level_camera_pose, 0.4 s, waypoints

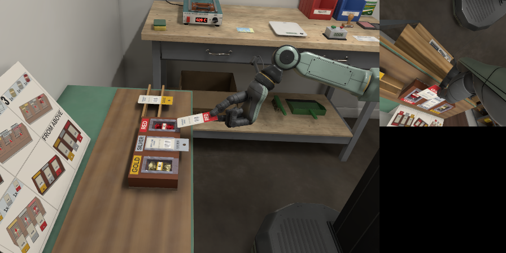R 108 511 731, -95 23 -23, 27 94 -18, 0, tips 19 48 148, 22 63 150, 8 53 81, -13 50 72. Base. Camera 613, 3 61 79, 100 -5 0
R527628433405523477527594482000t500500500i500500500m500500500r500500500 B500500500

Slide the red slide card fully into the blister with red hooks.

R527630432404521483524596483000t501505498i500497499m500499500r500500499
